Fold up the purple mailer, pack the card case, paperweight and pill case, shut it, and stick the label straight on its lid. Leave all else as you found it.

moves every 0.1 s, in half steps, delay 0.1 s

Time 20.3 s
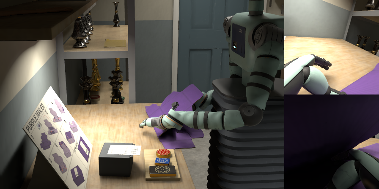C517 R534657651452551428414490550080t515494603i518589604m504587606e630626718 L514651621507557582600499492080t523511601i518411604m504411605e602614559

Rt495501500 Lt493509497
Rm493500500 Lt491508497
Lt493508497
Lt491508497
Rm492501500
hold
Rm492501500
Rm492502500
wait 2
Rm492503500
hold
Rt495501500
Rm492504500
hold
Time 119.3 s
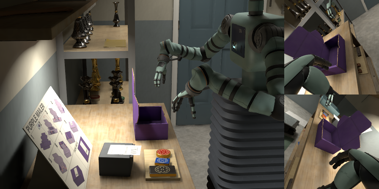C517 R525626703500600500454500411055t513505605i518573605m503573605e591599765 L544623584500600501563501423080t513511603i518411604m504411606e620599535

hold
hold
R506496500 L506496498
R508496500 L506496498
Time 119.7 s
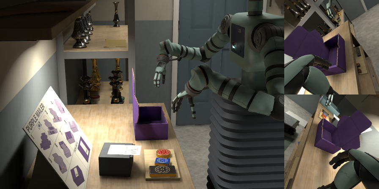C517 R525626703500600500454500411055t513505605i518573605m503573605e592599766 L544623584500600501563500423080t513511603i518411604m504411606e621599534

hold
hold
hold
hold
R502496500
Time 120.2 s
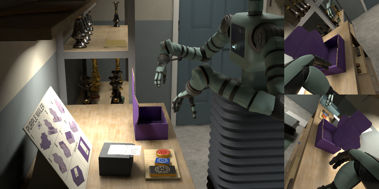C517 R526626703500600500454500411055t513505605i518573605m503573605e592598766 L545623584500600501563500423080t513511603i518411604m504411606e621599534

hold
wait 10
B504501500
B514505500
B524508501
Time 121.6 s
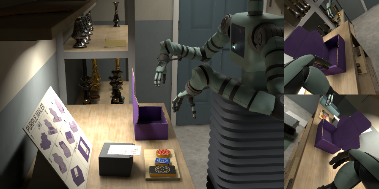C517 R525625702499600499454499411055t513505605i518573605m503573605e589598765 L544622583499600500563501423080t513511603i518411604m504411606e618599533

B525509501
B516506500
hold
R518490507500500502500 L520488505
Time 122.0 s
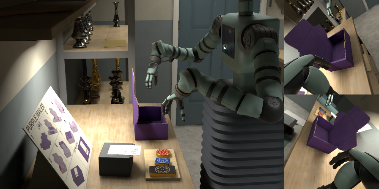C517 R514626697501600500454501411055t513505605i518573605m503573605e582598762 L533624579501600501563500423080t513511603i518411604m504411606e612599530

hold
R506498504
hold
hold
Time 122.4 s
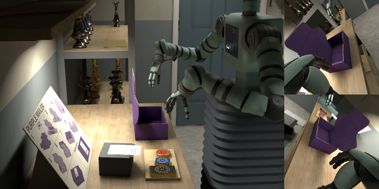C517 R517625699500600500454500411055t513505605i518573605m503573605e582598762 L536622580500600500563501423080t513511603i518411604m504411606e612599530

hold
hold
hold
hold
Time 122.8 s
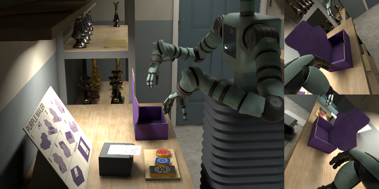C517 R516626698500600500454500411055t513505605i518573605m503573605e582598762 L535623579500600501563500423080t513511603i518411604m504411606e612598530

hold
L479504455498516506500t500493501i500505501m500503500
L461508408495532512500t500491501i500507501m500505500e492488492
L458508393495538514500t500492501i500507501e484488493
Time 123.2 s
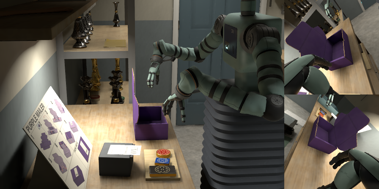C517 R516626699500600500454500411055t513505605i518573605m503573605e582598762 L531624570496600499554501416079t513506604i518415605m504413605e611597529

L460508394495538516500i500504500m500504500e472486494
L458508393493538516500m500504500e462484496
L458508393493538516500t500497501m499500500e450484497
L458510395493538514500t500499500m500503500e440482501
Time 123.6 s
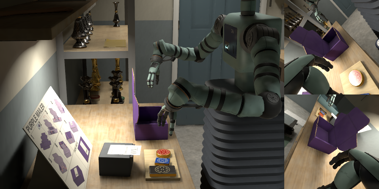C517 R517626698500600500454500411055t513505605i518573605m503573605e582598762 L522626546484599499526503404070t513502604i518420605m504417605e603594528

L460518400491536514500t500501500
L468546422493528512500t500501500
L481570451496518508500t500501500
L493550478
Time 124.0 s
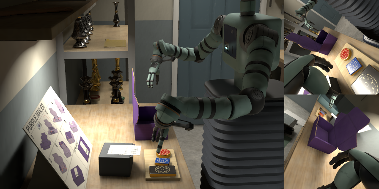C517 R516626698500600500454500411055t513505605i518573605m503573605e582598762 L514636528476597501504502400070t513502605i518419605m504419605e590592531

hold
hold
hold
L502498500498500500500
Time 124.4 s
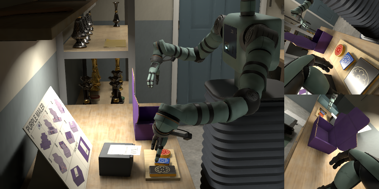C517 R517626699500600500454500411055t513505605i518573605m503573605e582598762 L514638528476597500504501400070t513502605i518419605m504419605e589593532

hold
L498514500
L494542498500502500500
L494554498
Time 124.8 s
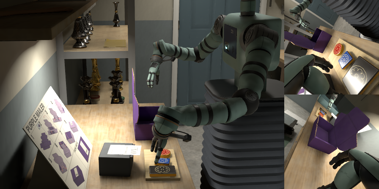C517 R516626698500600500454500411055t513505605i518573605m503573605e582598762 L513643527476597500503501400070t513502605i518419605m504419605e587594534

L498544500
L502534502
L504530500
L504522502
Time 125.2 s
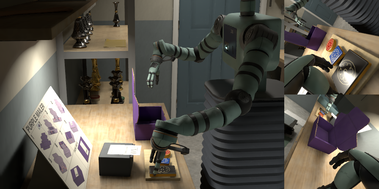C517 R516626698500600500454500411055t513505605i518573605m503573605e582598762 L513653527476597500503501400070t513502605i518419605m504419605e584595537

L502508502
hold
hold
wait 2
L500496500
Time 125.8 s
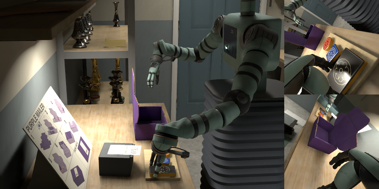C517 R516626698500600500454500411055t513505605i518573605m503573605e582598762 L513654527476597500503500400070t513502605i518420605m504419605e583596537

hold
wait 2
L502496502t500496500i500505500m500505500
hold
L502498502t500496500i500505500
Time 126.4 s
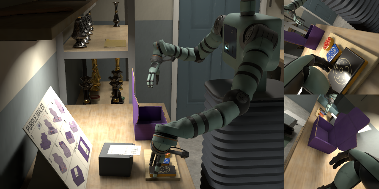C517 R516626698500600500454500411055t513505605i518573605m503573605e582598762 L513654527476597500503500400066t513500605i518422605m504422605e583596537

Lt500496500i500505500m500505500
Lt500496500i500505500m500505500
Lt500501500i500505500m500505500
Li500506500m500505500
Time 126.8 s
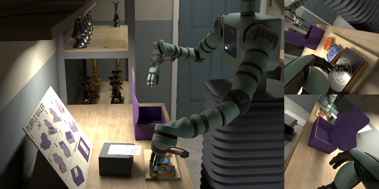C517 R516626699500600500454500411055t513505605i518573605m503573605e582598762 L513654527476597500503501400057t513496605i518426605m504427606e583596537

Lm500500499
Li500506500m500499500
Li500505500
Lt500501500i500505500
Lt500493500i500505500m500503499
Lt501476499i500515499m500509499
Lt502461493i499525495m500514497
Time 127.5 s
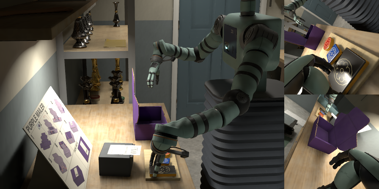C517 R516626699500600500454500411055t513505605i518573605m503573605e582598762 L513654527476597500503501400055t513497605i518430605m504429605e583596538

Lt503459490i499529493m500514497
L502498502t503459489i499530492m500516496
hold
hold
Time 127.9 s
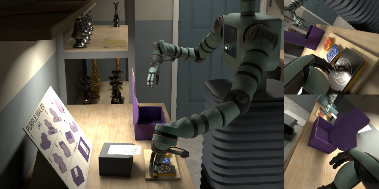C517 R516626698500600500454500411055t513505605i518573605m503573605e582598762 L513654527476597500503500400051t512495605i517431605m503430605e583596537

L500498502
hold
hold
hold
L502498502
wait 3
L500484502
L500462502
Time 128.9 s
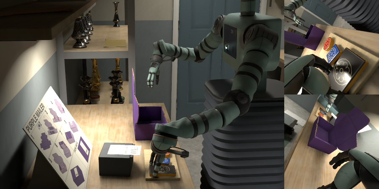C517 R516626698500600500454500411055t513505605i518573605m503573605e582598762 L513653528476597500503500400051t512495605i517431605m503431605e583596537

L502422500
L504388506
L506390536500494500500
L508414573502490498500
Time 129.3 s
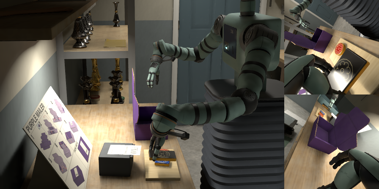C517 R516626698500600500454500411055t513505605i518573605m503573605e582598762 L513636529475597498504499400051t513495605i517431605m503431605e588593533

L510452605502486496500
L509482623502482494500
L508494631504482494500e513536525
L510496633504482496500e506540532
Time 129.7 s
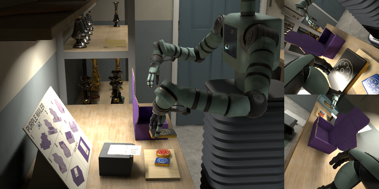C517 R516626699500600500454500411055t513505605i518573605m503573605e582598762 L514628556479598496517499402051t513495605i517431605m503431605e596597532

L512496633504480496500e498536532
L512498633504482494500e488532535
L506498633504484496500e475530545
L496500630502490500500e465530554
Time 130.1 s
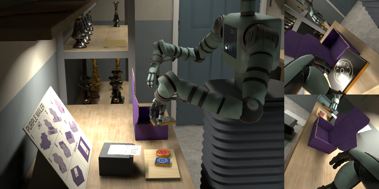C517 R516625699500600500454500411055t513505605i518573605m503573605e582598762 L516628585483598495531500405051t513495605i517431605m503431605e593604540

L479506627500502504500e448528565
L461516620500512506500e437522577
L452536607500518508500e445520581
L455560590497520510500t502458489m501514498e461520580
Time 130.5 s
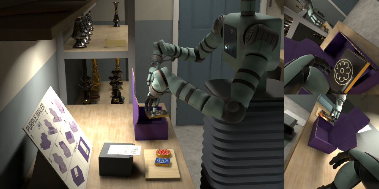C517 R516626699500600500454500411055t513505605i518573605m503573605e582598762 L507633610480598495525500403051t513495605i517431605m503431605e581609556

L473592555498514508500e492526564
L493606520e516528543
L502578502e517520525
L504538498
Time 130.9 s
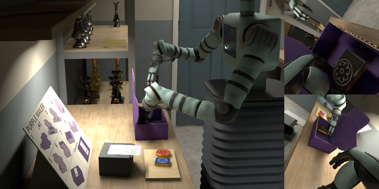C517 R516626699500600500454500411055t513505605i518573605m503573605e582598762 L503651618477597495519500402051t511495605i517431605m504430605e581613565

L502520498
L502516500
L502508500
hold
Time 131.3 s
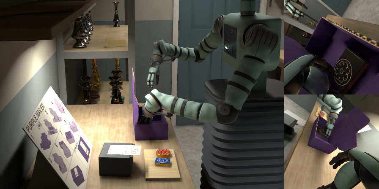C517 R516626699500600500454500411055t513505605i518573605m503573605e582598762 L503656617476597495519500402051t511495605i517431605m504430605e582615567

hold
Lt502478498i500515498m500508499
Lt500501500i500501500m500501500
Li500499500m500499500
Lt500501500i500498500m500498500
Lt499500500i500497500m500497500
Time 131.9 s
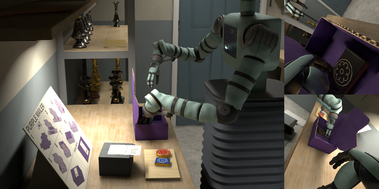C517 R516626699500600500454500411055t513505605i518573605m503573605e582598762 L503656617476597495519500402056t512499604i517430605m504429605e582615567

Lt500501500i500497500m500497500
Lt500504499i500491500m500493500
Lt501502500i501491500m500495500
Lt501500500i501491500
Lt501498500i502494500
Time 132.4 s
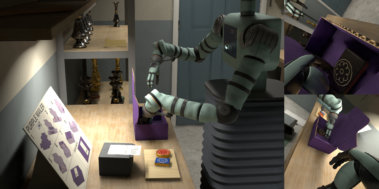C517 R516626699500600500454500411055t513505605i518573605m503573605e582598762 L503656617476597495519500402065t511501604i517423605m503424605e582615567

hold
L502498500i501499500
L502474502t500499500i501501500
L504430504500498500500i500502500
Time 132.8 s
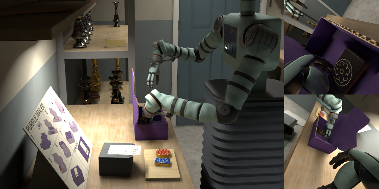C517 R516626699500600500454500411055t513505605i518573605m503573605e582598762 L503656617476597495519500402066t512499604i518418605m503423605e582615567

L506398504500496500500i500504500
L508390504500492500500i499504500e477480481
L508414502e483484489
L506458500e490490495
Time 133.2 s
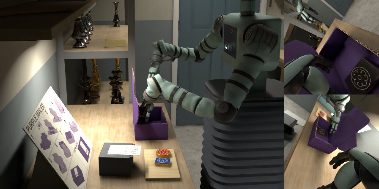C517 R516626699500600500454500411055t513505605i518573605m503573605e582598762 L504635619476597494523500403063t512499604i518422605m503423605e578611562

hold
hold
hold
L502496498500498500500
L514490473502494498500t500501500i500499500m500499500
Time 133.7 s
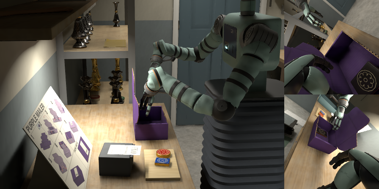C517 R516626699500600500454500411055t513505605i518573605m503573605e582598762 L505633619476597494523500403063t512499604i518423605m503423605e578610562

L534482430504488494500
L548478397505484490500
L551478385502484492500e560486425
L543482382500486496500e564484434
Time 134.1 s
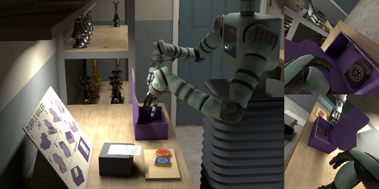C517 R516626699500600500454500411055t513505605i518573605m503573605e582598762 L513629603481598495532501405064t512499604i518422605m503422605e589608548

L533490380498490500500e564480440
L525496379498492502500e561478449
L519500377496494506500e558480459
L516522393496496506500e553494479
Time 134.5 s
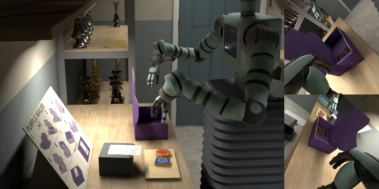C517 R516626699500600500454500411055t513505605i518573605m503573605e582598762 L519628580481598493539501408065t512500604i518422605m503422605e600605539

L513560421496496504500e544516505
L509564452e529522516
L505532480498498502500
hold
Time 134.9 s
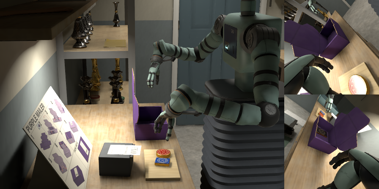C517 R517626698500600500454500411055t513505605i518573605m503573605e582598762 L522638562478597491541501409065t512500604i518422605m503422605e609607538

hold
hold
L502528504
L500556506
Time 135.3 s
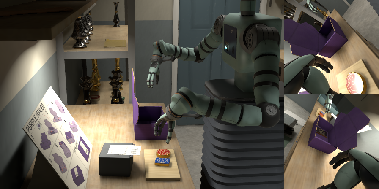C517 R516626699500600500454500411055t513505605i518573605m503573605e582598762 L522638561478597490542500409065t512500604i518422605m503422605e610607539

L500554502
L502538502
L502532502
L502528500
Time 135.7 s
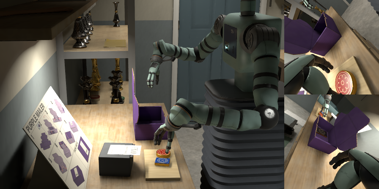C517 R516626699500600500454500411055t513505605i518573605m503573605e582598762 L521651562478597490542500409065t512500604i518422605m503422605e611612544

L502516500
hold
hold
Lt501498500i500504500m500503500
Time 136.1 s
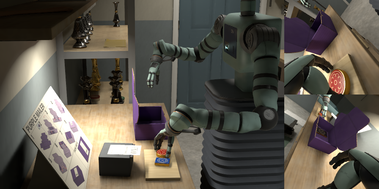C517 R516626699500600500454500411055t513505605i518573605m503573605e582598762 L521654562478597490542500409065t512500604i518422605m503422605e611612545

Li500506500m500505500
L502498498
Li500506500m500505500
Li500506501m500505500
Lm500505500
